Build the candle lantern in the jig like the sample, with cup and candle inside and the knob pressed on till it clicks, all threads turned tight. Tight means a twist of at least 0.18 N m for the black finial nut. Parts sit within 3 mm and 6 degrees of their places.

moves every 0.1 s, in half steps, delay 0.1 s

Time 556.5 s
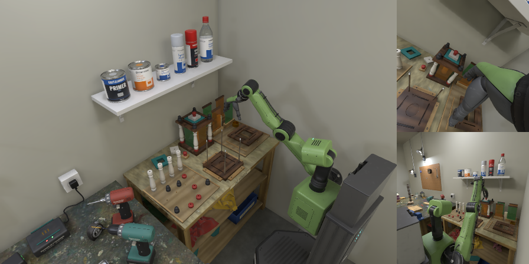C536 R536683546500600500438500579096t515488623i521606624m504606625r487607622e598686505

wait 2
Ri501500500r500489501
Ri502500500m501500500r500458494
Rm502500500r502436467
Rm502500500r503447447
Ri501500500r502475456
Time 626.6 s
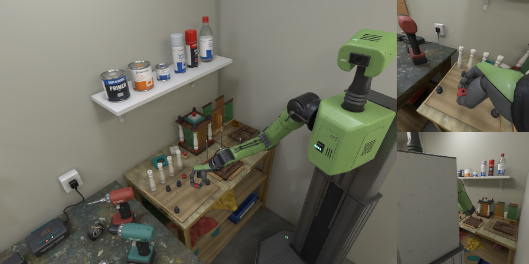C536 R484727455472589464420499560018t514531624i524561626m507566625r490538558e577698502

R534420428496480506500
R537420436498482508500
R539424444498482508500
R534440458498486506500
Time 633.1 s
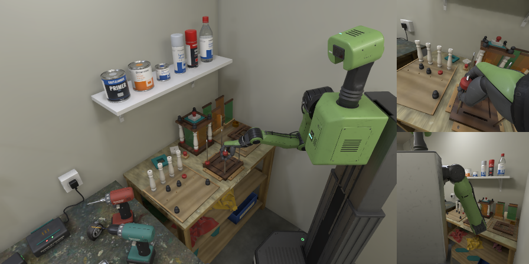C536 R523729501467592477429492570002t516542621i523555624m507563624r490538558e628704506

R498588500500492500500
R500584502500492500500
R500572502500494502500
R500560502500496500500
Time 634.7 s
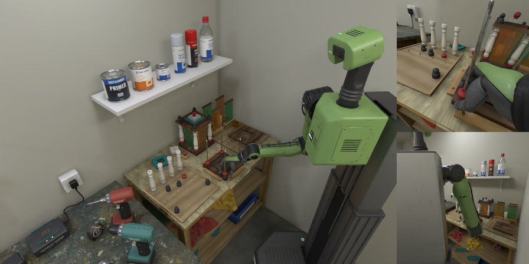C536 R523755501469592475424492564039t515518624i524572625m507572625r490539565e631706499

hold
hold
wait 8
R504486504t500497500i500503500m499503500
R508472508500502500500
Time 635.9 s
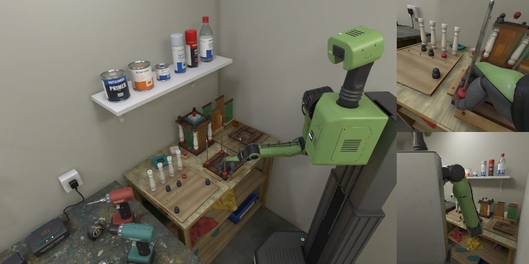C536 R523755501469592475424492564036t515521625i524572625m507572625r490540566e631706499

R512464509500504500500m500503500
R513460513500504500500
R508452532502510498500
R498444550504516496500
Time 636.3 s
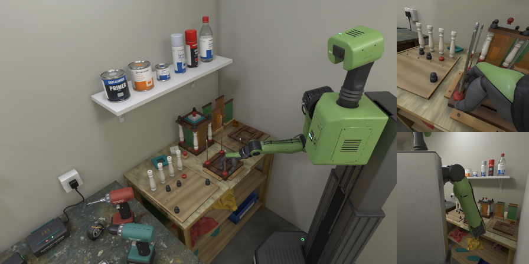C536 R526747504468592476426492566042t515519625i524575625m507575625r490540566e634703506

R475438561502522500500
R451434565498526506500
R437432563495530512500
R433430559491530516500
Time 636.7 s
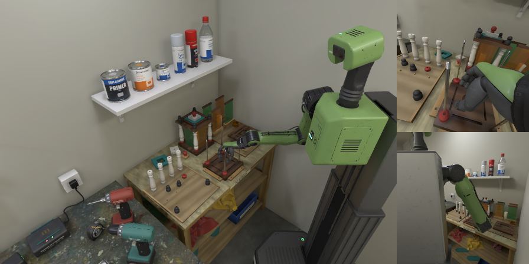C536 R521736515465592481436491576042t515519625i524575625m507575625r490540566e628700514

R432426547489528521500
R430422534485524527500
R427420520482520531500
R429422514480518531500
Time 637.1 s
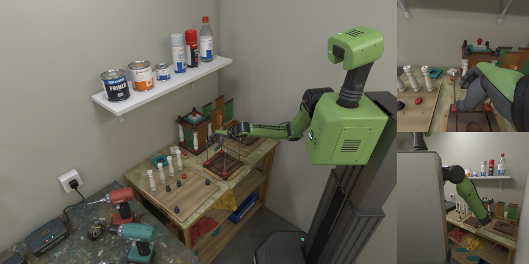C536 R506720525448583482454490588042t515519625i524575625m507575625r490540566e615698520

R435442529479522525500
R445466553481528515500
R465490560486526505500
R484504549492520500500
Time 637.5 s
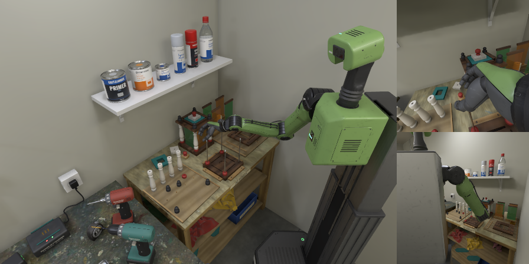C536 R490708533430569482473498596042t515519625i524575625m507575625r490540566e601696521

R497506528496510498500
hold
R502498502
R500500502500500500500
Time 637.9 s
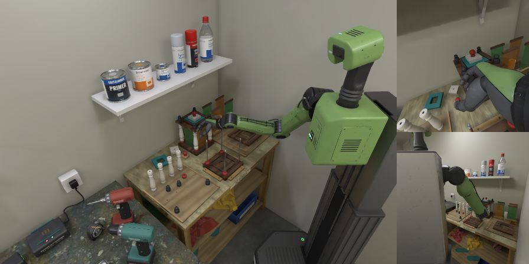C536 R489709538430570484479501598042t515519625i524575625m507575625r490540566e600695522

hold
hold
B500500506
B500500517
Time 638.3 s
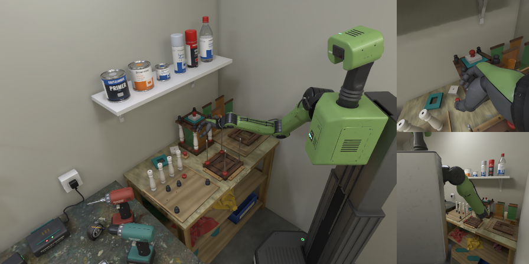C536 R489709538430570484480501598042t515519625i524575625m507575625r490540566e600695522

B500500531
R498500496 B500500543
B500500554
R498498496 B500500563
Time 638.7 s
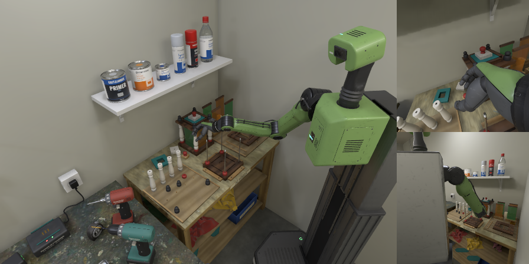C536 R481709527431570479472501596042t515519625i524575625m507575625r490540566e593695519

B500500570
B500500575
R500500498 B500500578
B500500579
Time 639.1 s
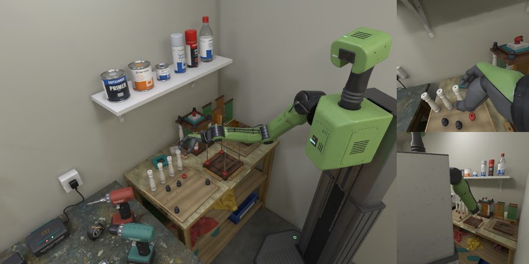C536 R465708495437570466453501588042t515519625i524575625m507575625r490540566e576695509

B500500578
B500500575
B500500569
B500500561
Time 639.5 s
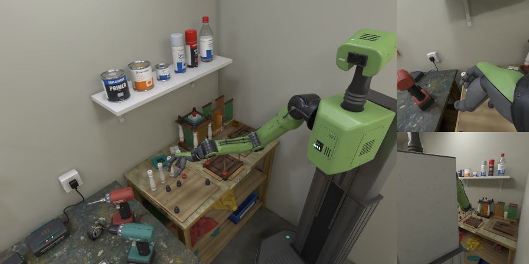C536 R455709455446570452434501575042t515519625i524575625m507575625r490540566e560695494

B500500553
R502500502 B500500542
B500500530
R500500502 B500500517
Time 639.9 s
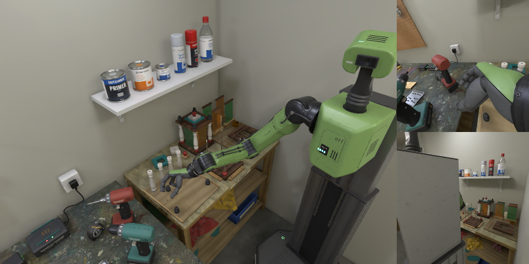C536 R454709425455570444423501563042t515519625i524575625m507575625r490540566e550695481

R500500502
R500500504
hold
hold
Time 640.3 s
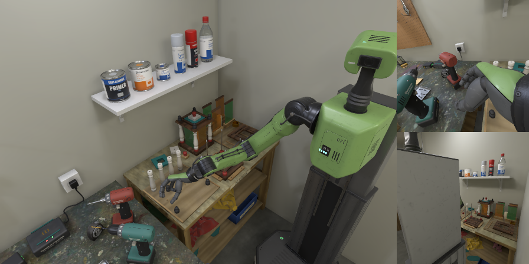C536 R454709421456570443421501562042t515519625i524575625m507575625r490540566e549695480

hold
R495512514500506496500
R488528531502514490500
R481546555501526482500
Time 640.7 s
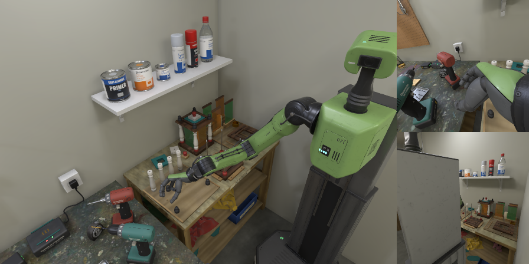C536 R453710424456570444423503564042t515519625i524575625m507575625r490540566e549695481

R478558573501534478500
R480564587503540478500
R485562593503542478500
R491558599505544478500
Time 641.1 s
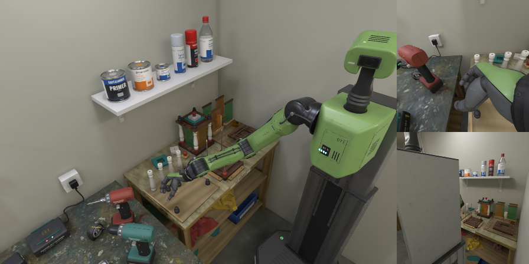C536 R449723440455578456443512581042t515519625i524575625m507575625r490540566e547693481

R497556600505546480500
R505550602505546482500
R511546602507546482500
R517540603507546484500
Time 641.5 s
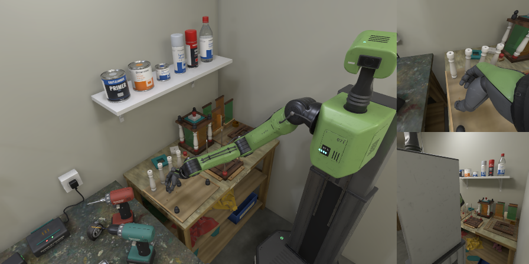C536 R449735461455586474475516595042t515519625i524575625m507575625r490540566e544691482

R523536601509548484500
R531532599509548486500
R535528596511546487500
R541524594511546487500
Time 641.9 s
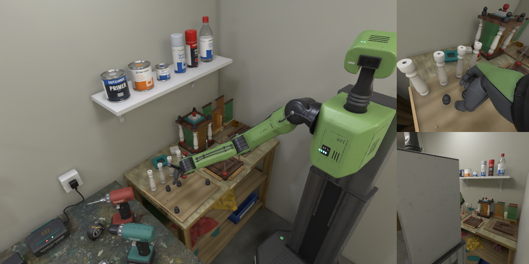C536 R454743483460591494510511599042t515519625i524575625m507575625r490540566e541688483

R542518586511544487500
R537514566510534492500
R526508547508524494500
R517502525
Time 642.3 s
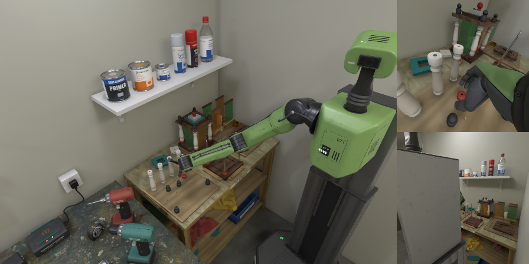C536 R463748501468594513539501592042t515519625i524575625m507575625r490540566e539686484

R506498508502504500500
hold
hold
hold
R502512500500490498500
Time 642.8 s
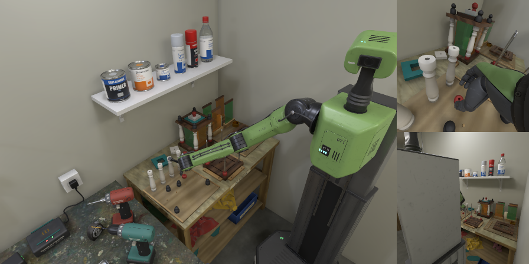C536 R464748502468594514541500591042t515519625i524575625m507575625r490540566e539686484

R504524500500478500500
R504532502500468500500
R502534502500464500500
R500532502500464500500
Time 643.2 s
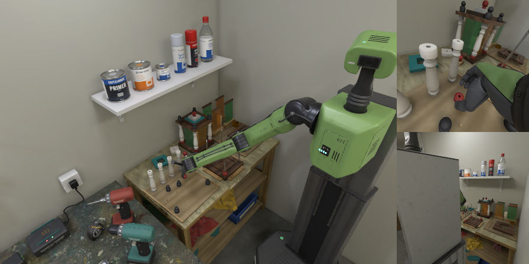C536 R464753502467594509525500597042t515519625i524575625m507575625r490540566e543687487

R500528500500466500500
R500522500500474500500
R500516500500482500500
hold
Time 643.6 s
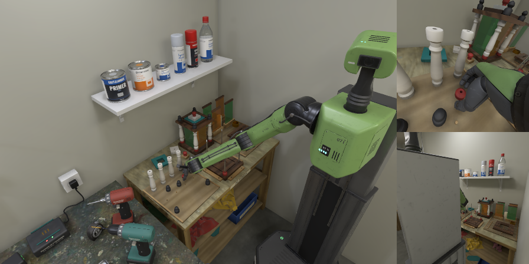C536 R464758502466594501504500600042t515519625i524575625m507575625r490540566e548689491

hold
R500502498
hold
Rt500506500i500496500m500496500
Ri500495500m500495500
Rt500506500
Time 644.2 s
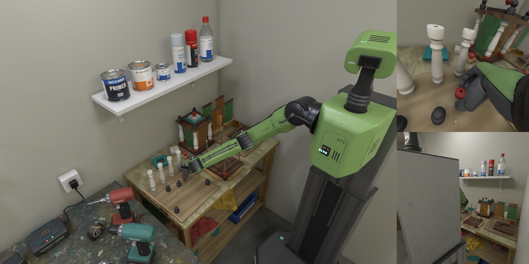C536 R464759502466594501501500600041t515519625i524575625m507575625r490540566e549689492

Rt500505500i500495500m500495500
Rt500505500i500495500m500495500
Rt500505500
Rt500505500i500495500m499495500
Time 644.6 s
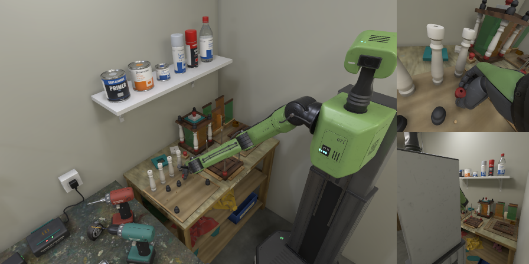C536 R464759502466594501501500600027t515527625i524568625m507569625r490540566e549689492

Rt500505500i500495500m499495500
Rt500499500i500501500
Ri500501499m500496500
Rt500499499m500495500
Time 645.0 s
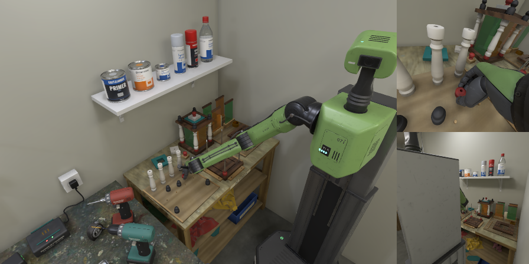C536 R464759502466594501501500600021t515529625i524566626m506564625r490540566e549689492

Rt500506499i500497500m500499500
Rt501511498i499495500m500498499r500500499
Rt501516496i499492499m500497498r500500497
Rt501513496m500496498
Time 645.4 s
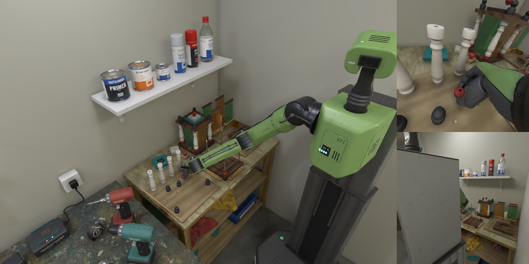C536 R464759502466594501501500600019t515531625i524566626m506562625r490540565e549689492

R500500500500498502500t501509497i499493498r500500497
Rr500500497
R500500500500500500500
Rm500497499r500500497
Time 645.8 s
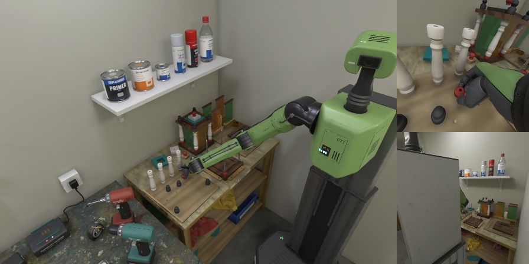C536 R464759502466594500501500600018t514531624i524566626m506562624r490540562e549689492

Rt502510498r500498499
R500500500r500498499
Rr500498499
hold
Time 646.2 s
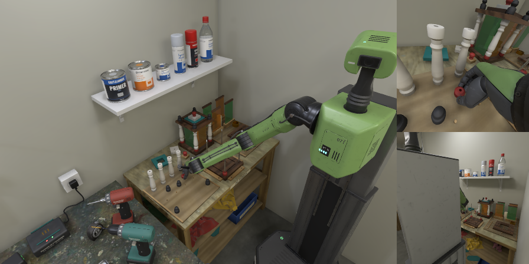C536 R464759502466594500501500600018t514531624i524566626m506562624r490539560e549689492

hold
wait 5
R500496500500506500500
R500490500500512500500
R500484498500518500500
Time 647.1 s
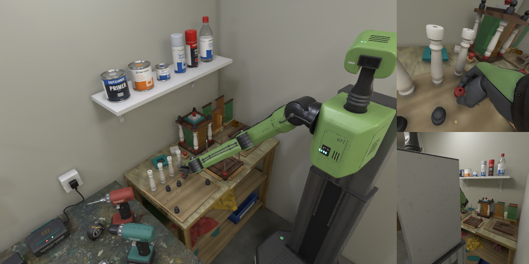C536 R464758502466594501504500600018t515531624i524566626m506562624r490538558e549689492

R500478498500524500500
R500474498500530500500
R500472498500532500500
R500472498500532500500
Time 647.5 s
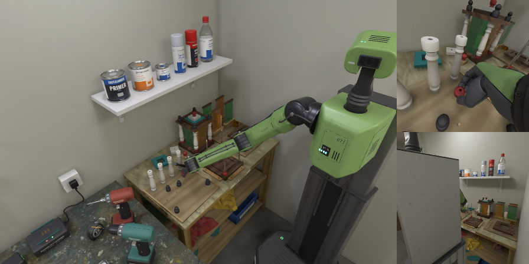C536 R464754502467594507522500598018t515531624i524566626m506562624r490538558e545688489

R500472498500532500500
R500474498500526500500
R500482500500518500500
R500490500500510500500
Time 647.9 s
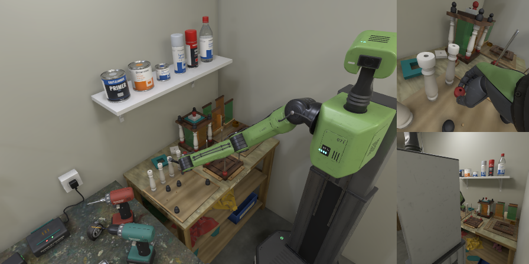C536 R464748502469594514543500590018t515531624i524566626m506562624r490538558e539686484

hold
hold
hold
R495494484498492500500
R490490466496482498500
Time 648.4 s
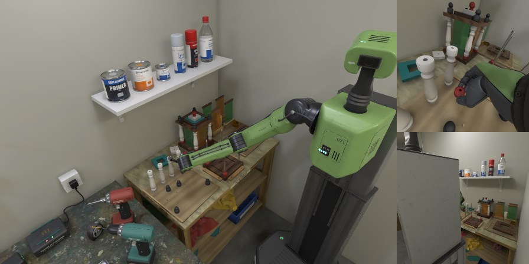C536 R464747501469594515544500590018t515531624i524566626m506562624r490538558e538685483

R487484445494470496500
R484478425492462496500
R488476411492456496500
R495478406492454496500
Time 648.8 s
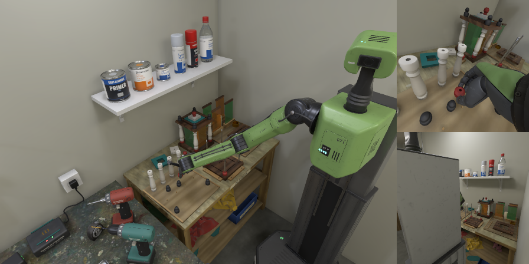C536 R461743486469595501518504598018t515531624i524566626m506562624r490538558e541688483

R505478406492452496500
R509476403494452496500
R515476405494454496500
R521474405494454498500
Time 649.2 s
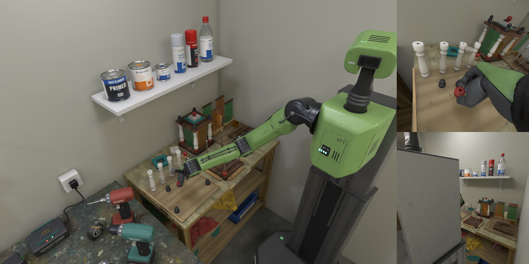C536 R462739468473596489488508599018t515531624i524566626m506562624r490538558e544691482

R527472407494452498500
R534470410496452500500
R540466412496452502500
R544462414496452502500
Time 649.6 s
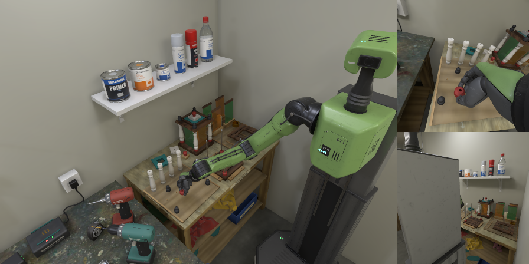C536 R469732449480595477455511589018t515531624i524566626m506562624r490538558e549695481

R548458418496454504500
R552456421498454504500
R558454427498452506500
R561450431498452508500
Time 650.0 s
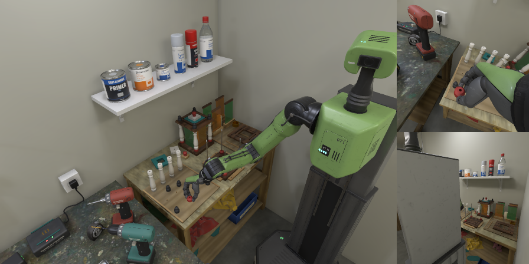C536 R479723432486594470427511568018t515531624i524566626m506562624r490538558e555699479

R565446437499454512500
R567442443499456512500
R570442448499456514500
R568442457501460516500
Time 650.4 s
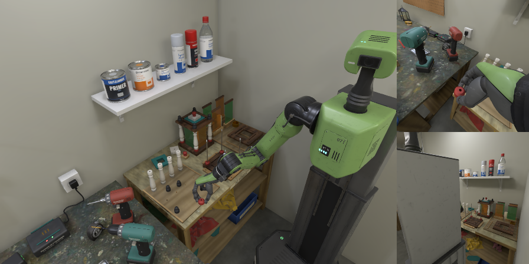C536 R493711419488593466409503540018t515531624i524566626m506562624r490538558e561702477

R557452469501468514500
R541466478500478510500
R521484487
hold
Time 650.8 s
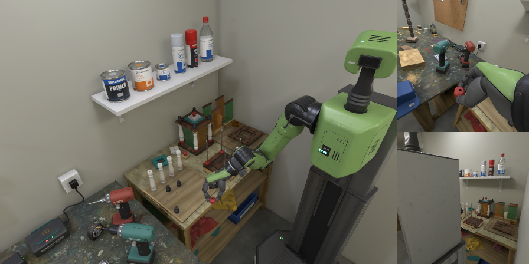C536 R504702413487592464402494520018t515531624i524566626m506562624r490538558e567704475

R500500498500500500500
hold
hold
B500500495
B500500486
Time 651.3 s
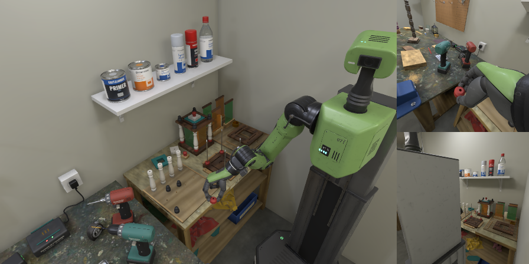C536 R504702413487592463402494520018t515531624i524566626m506562624r490538558e567705475

B500500475
B500500465
R502500502 B500500455
B500500446
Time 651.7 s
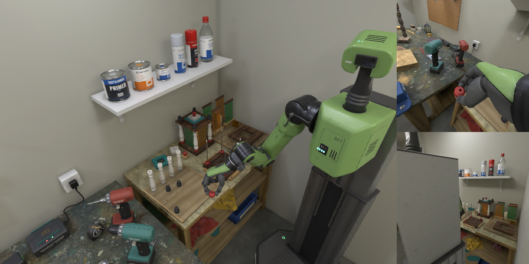C536 R503702423485592465404494527018t515531624i524566626m506562624r490538558e570705479

R500500502 B500500439
B500500433
B500500427
B500500423
